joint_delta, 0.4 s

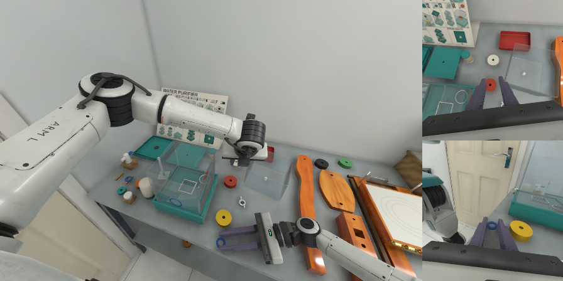R joints 47 30 -87 77 142 -52 71, 341 56 16, -32 90 -31, 94 34 0, 29. L joints 98 16 -109 92 -114 74 98, 577 72 153, 49 12 -86, 26 -97 1, 36. Torso joints 383. Base. Head 20 38. Camera 151 29 585, 74 27 -62, 34 -94 0

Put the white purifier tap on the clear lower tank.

R518520500545493513534497 L506520506484515489456500 B500500500
